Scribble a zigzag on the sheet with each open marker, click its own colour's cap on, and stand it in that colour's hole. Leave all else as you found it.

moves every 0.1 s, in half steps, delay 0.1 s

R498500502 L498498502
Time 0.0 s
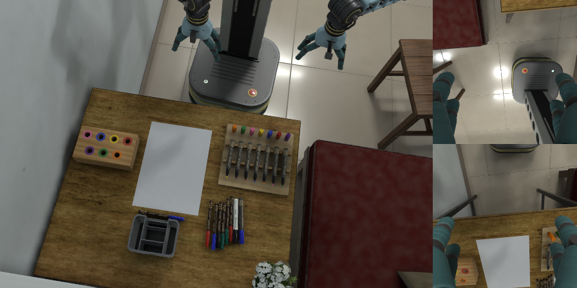C568 R494746432500600500597500476112t519434631i519566631m481566631r481434631e442702487 L590752431500600500403500524112t519566631i519434631m481434631r481566631e651710475

B503503498
B510509493
B520518486
B531527480
B539535474
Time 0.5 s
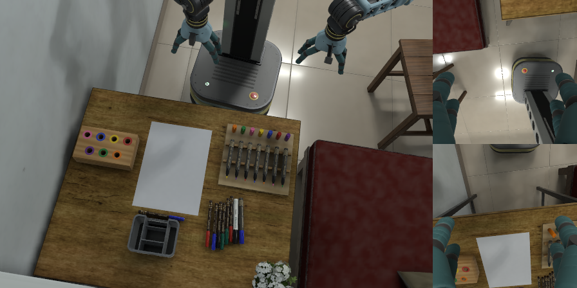C568 R494746428500600500596500473112t519434631i519566631m481566631r481434631e443702484 L589751424500600500404500527112t519566631i519434631m481434631r481566631e652710468

B545540470
B549543467
L501498504 B550544467
R499498504 B548542468
B543538471
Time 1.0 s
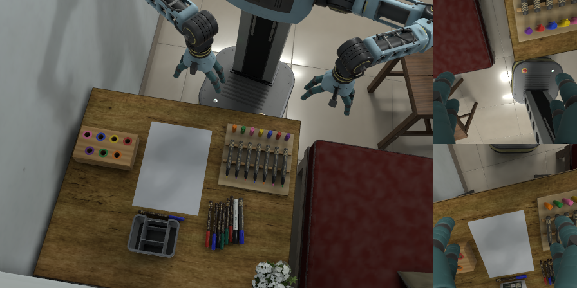C568 R496746404500600500593500463112t519434631i519566631m481566631r481434631e451702467 L591752390500600500407500537112t519566631i519434631m481434631r481566631e657710429

B537532475
B528525481
B518516488
B508507495
hold
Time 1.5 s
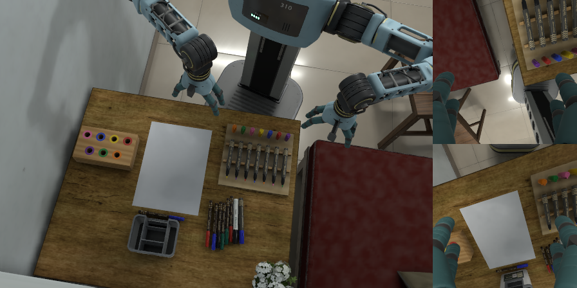C568 R496746389500600500590500456112t519434631i519566631m481566631r481434631e455702455 L589752368500600501410499544112t519566631i519434631m481434631r481566631e658710400

hold
hold
hold
hold
hold
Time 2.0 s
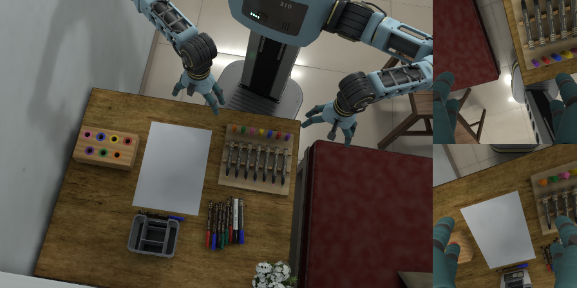C568 R496746389500600500590500456112t519434631i519566631m481566631r481434631e456702454 L589752369500600500410500544112t519566631i519434631m481434631r481566631e658710400

hold
hold
hold
hold
R496504501500494500500t500512500i500488500m500488500r500512500 Lt500488500i500512500m500512500r500488500
R492508500500486500500
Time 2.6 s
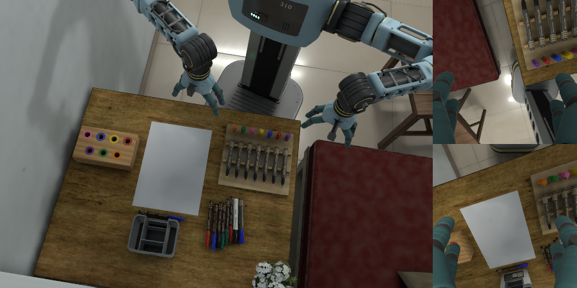C568 R496746389500600500590500456112t519434631i519565631m481565631r481435631e456702454 L589752369500600500410500544112t519566631i519434631m481434631r481566631e658710399

R484514501500474500500t500511500i500489500m500489500r500511500 Lt500489500i500511500m500511500r500489500
R479520498500464500500t500510499i500490499m500490499r500510499 Lt500489499i500510499m500510499r500490499
R474526498500456500500t500511500i500490500m500490500r500510500 Lt500489500i500511500m500511500r500489500
R472528498500452500500t500511500i500489500m500489500r500511500 Lt500489500i500511500m500511500r500489500
R472530498500452500500t500512500i500489500m500489500r500511500 Lt500488500i500512500m500512500r500488500
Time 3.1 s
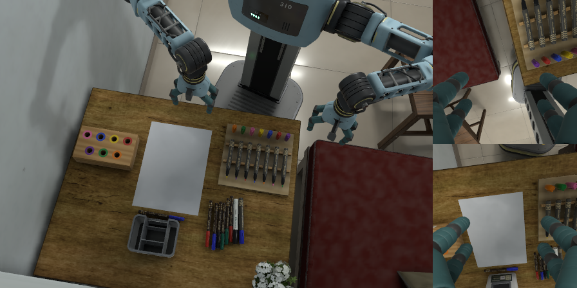C568 R493749389500600500597500474081t519452631i519549631m481549631r481451631e454705454 L589752369500600500410500544081t519548631i519450631m481450631r481550631e658710399

R472528498498452501500t500511500i500489500m500489500r500511500 Lt500488500i500511500m500511500r500489500
R472528496498452501500t500512500i500489500m500489500r500511500e490518503 Lt500488500i500511500m500511500r500489500
R472528496498452501500t500512500i500489500m500489500r500511500e491514505 Lt500488500i500512500m500512500r500488500
R472528496500452500500t500512500i500488500m500488500r500512500e492516502 Lt500488500i500512500m500512500r500488500
R472530496500452500500t500506500i500488500m500488500r500512500e492516502 Lt500488500i500512500m500512500r500488500
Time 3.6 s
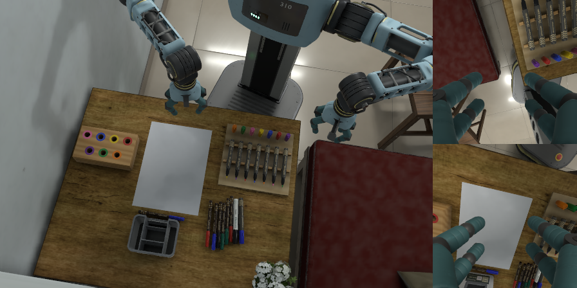C568 R486756387500600500599500512045t519472631i519533632m481533632r481467632e452709455 L589752369500600500410500544044t519528631i519468631m481468631r481532631e658710399

R472528498500450500500t500506500i500494500m500494500r500506500 Lt500494500i500513500m500513500r500487500
R472528498500450500500i500494500m500494500r500506500 Lt500495500i500506500m500506500r500494500
R472528498500450500500t500505499i500493498m500493498r500507498 Li500506500m500506500r500494500
R472528496498452501500t500512496i500481494m500481494r500519494 Lt500492498i500509497m500509497r500491497
R472530496498452501500t500500499i500498500m500498500r500502500 Lt500499499i500502499m500502499r500498499
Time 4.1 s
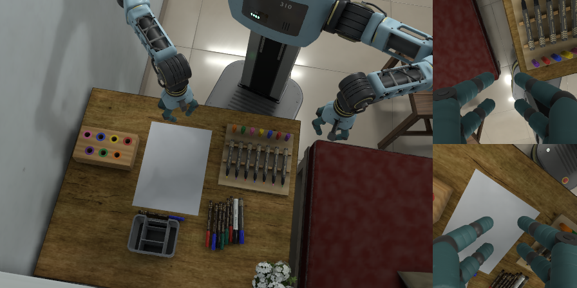C568 R481762386500600501589500546024t519480631i519521631m481521631r481479631e450713456 L589752369500600500410500544021t519518631i519481631m481481631r481519631e658710399

R472528496498452501500t500497501 Lt500501500
R472528498500452500500 Li500498501m500498501r500502501
R472528498500452500500
R472528496500452500500e498508501
R472528496500452500500i500501500r500499500
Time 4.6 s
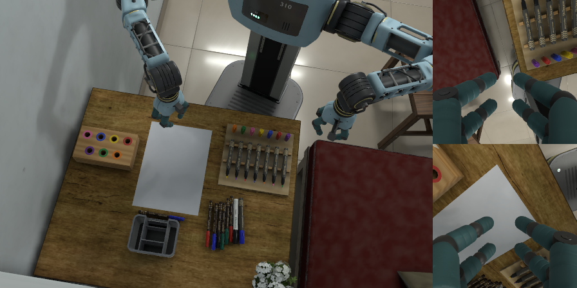C568 R475769385500600500567500574024t519480631i519520631m481520631r481480631e448717457 L589752369500600500410500544019t519517631i519483631m481483631r481517631e658710399

R474528496500452500500
R474526498500454500500
R479522498498462501500
R483516499498472501500
R492510500498484501500
